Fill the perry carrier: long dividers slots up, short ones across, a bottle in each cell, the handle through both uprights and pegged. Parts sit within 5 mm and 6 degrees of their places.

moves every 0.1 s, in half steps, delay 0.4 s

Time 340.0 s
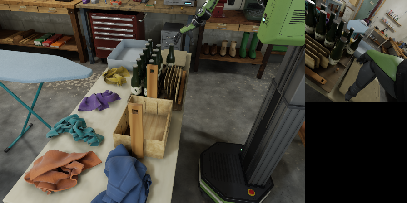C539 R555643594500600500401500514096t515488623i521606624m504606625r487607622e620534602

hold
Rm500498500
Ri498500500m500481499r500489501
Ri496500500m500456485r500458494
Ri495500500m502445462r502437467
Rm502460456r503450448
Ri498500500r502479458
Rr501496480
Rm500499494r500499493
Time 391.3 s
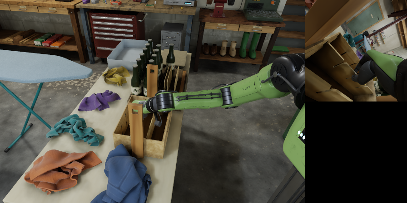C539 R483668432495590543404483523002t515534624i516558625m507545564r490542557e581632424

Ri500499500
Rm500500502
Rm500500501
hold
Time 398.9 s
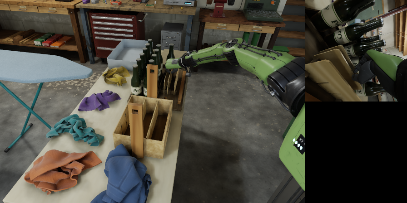C539 R528665535501580560403486520000t515536624i516557626m506544574r490540566e587593451

hold
hold
hold
R501500499
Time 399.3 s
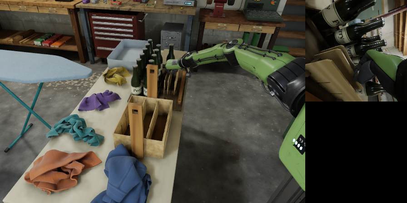C539 R529666535501580560403486520000t515536624i516557626m506544574r490540566e588594451

hold
Rt500505500i501495500
hold
Rt500505500i501494500
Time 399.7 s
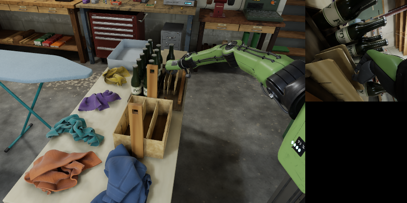C539 R528667535501580560403486520000t515536624i516557626m506544574r490540566e587595451

Rt501504499i501495498
Rt502514494i503485493m500500498r500500498
Rt503524489i504476488m500500497r500500497
Rt503527487i504473486m500500497
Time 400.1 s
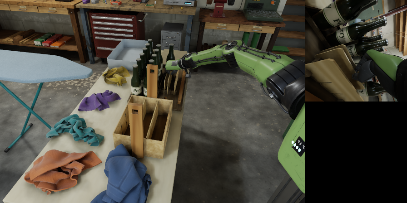C539 R529667535501580560403486520000t515539625i516555626m506544574r490540566e587595451

Rm500500497r500500497
Rm500500497r500500497
Rm500500497
Rm500500497r500500497
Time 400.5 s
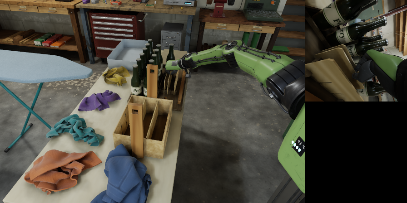C539 R529667535501580560403486520000t515541624i518553625m506544572r490540564e587595451

hold
R500492500m500500497r500501497
R500478500e500480500
R500464500m500500497r500501498e500464500
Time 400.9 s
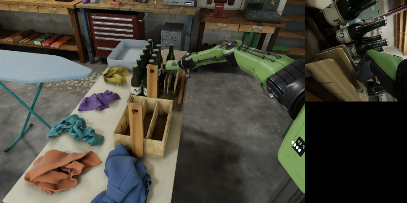C539 R529667535501580560403486520000t515541624i517553625m506544568r490540560e587595451

R500452497e497452500
R500442497e495442503
R500444497t505526487m500501499r500502499e496444502
R503448497e497450500
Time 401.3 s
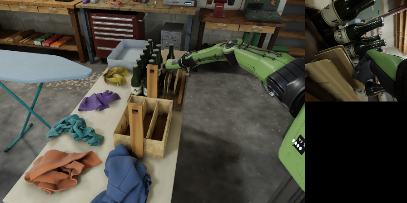C539 R528665535501580560403486520000t515541624i517553625m506544565r490541557e587594451

R503452497e500452500
R503450497e499452501
R501452496e500452500
R501450496e500452500
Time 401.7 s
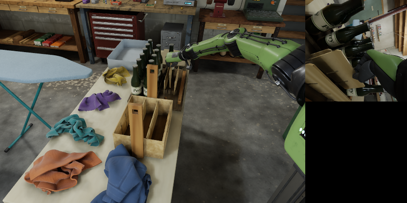C539 R528654535501580559403487520000t514541624i517553625m506544563r490543556e587583451

R503450497e500452500
R503454497e500456500
R503464497e504464498
R501476496e504476498
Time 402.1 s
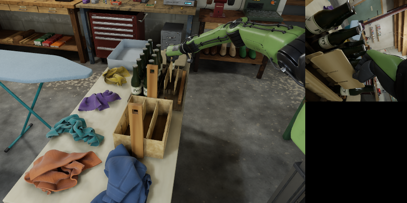C539 R528644535501580559403487520000t515541624i517553625m506545563r490543555e587573451

hold
R500498500
hold
hold
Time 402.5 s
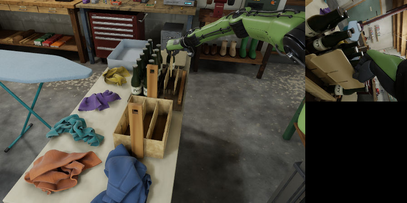C539 R529635535501580560403486520000t515541624i517553625m506545563r490543555e587564451

hold
R489482501503496497500
R476464503507490493500
R462446506512486489500
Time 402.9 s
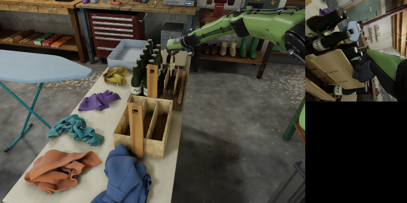C539 R529635535501580560403486520000t515541624i517553625m506545563r490543555e587563451

R457436509514484488500
R447424509515482486500
R439420505516480488500t507525488
R429424493514480491500
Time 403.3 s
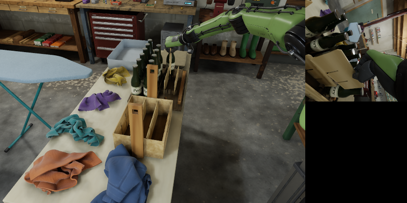C539 R525630536501578562402489515000t515541624i517553625m506545563r490543555e586560451

R424434480508480497500
R420448463499480504500
R421462448492480509500
R424476435486480512500
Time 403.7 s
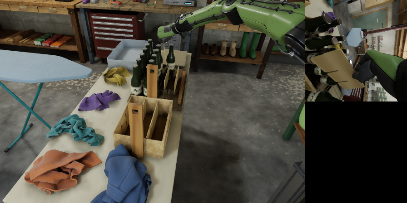C539 R514614537498571571400496501000t515541624i517553625m506545563r490543555e578551451

R432486426482478514500
R438492420480478514500
R444498415481478512500
R450504409482476511500
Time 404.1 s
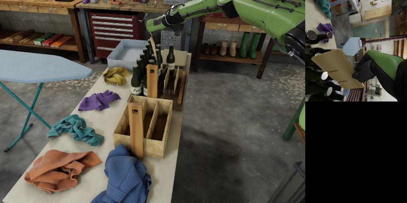C539 R497604528486571569401493487000t515541624i517553625m506545563r490543555e572545449

R455508406482474508500
R465512404483470507500
R473516404486466504500
R485522406492464500500
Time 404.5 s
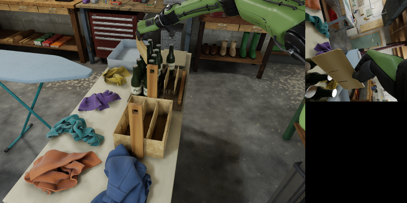C539 R483604511470578555405482473000t515541624i517553625m506545563r490543555e572543449

R494524411496464496500
R503526419498462496500
R510530423501462496500
R516532428501462496500
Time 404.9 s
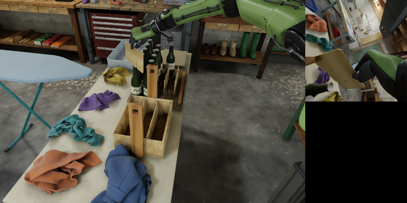C539 R476607490457582538414475455000t515541624i517553625m506545563r490543555e574545450

R520530432503462497500
R525532436503462497500
R529534438504464498500
R536538441503462500500
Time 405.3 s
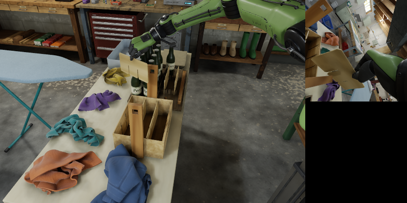C539 R477613473451583525428478434000t515541624i517553625m506545563r490543555e575546450

R544542445501464501500
R549544458502468504500
R549544469500474506500
R543536482499482507500
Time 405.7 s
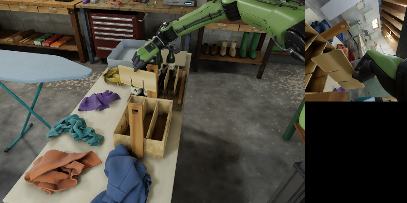C539 R482620459447583514449481416000t515541624i517553625m506545563r490543555e575547450

R532526491499488504500
R522518496500494503500
R513512498499496501500
R506504500
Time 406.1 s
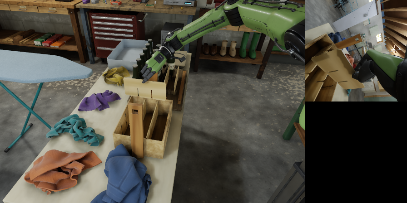C539 R492630451442581502468480407000t515541624i517553625m506545563r490543555e579552451

hold
hold
R500498497
R500500497
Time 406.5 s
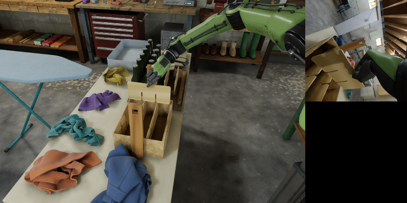C539 R496633450440580499473479406000t515541624i517553625m506545563r490543555e582556451

R501508499e501508501
R500522500e503522500
R500530500e500532500
R499526501e500526500
hold
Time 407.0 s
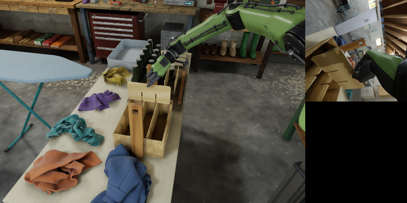C539 R496633450440580499473478406000t515541624i517553625m506545563r490543555e582556451

hold
hold
hold
Rt508526487
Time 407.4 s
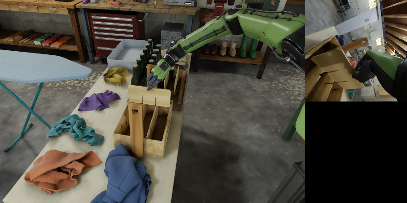C539 R496638450440580499473478406000t515541624i517553625m506545563r490543555e582561451

R501502499
R500514497e500514500
R499530499e500530500
R500544500e500544500
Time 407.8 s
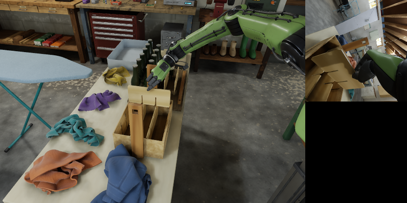C539 R496638450440580499473479406000t515541624i517553625m506545563r490543555e582562451

R499548501e500548500
R499544501e500546500
R500534500e500536500
hold
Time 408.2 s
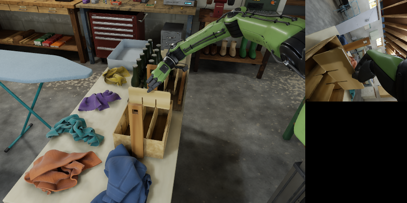C539 R496642450440580499473479406000t516541624i517553625m506545563r490543555e582565451

Rt504523489
hold
hold
hold
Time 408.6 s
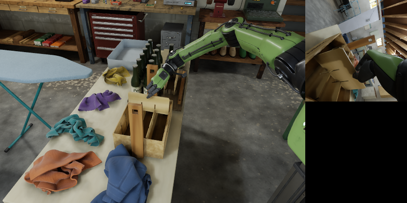C539 R496649450439580499474478406000t514543623i517555626m506545563r490543555e581573451

hold
R500500500e503492500
R501484501e503476500
R500466500e500460500
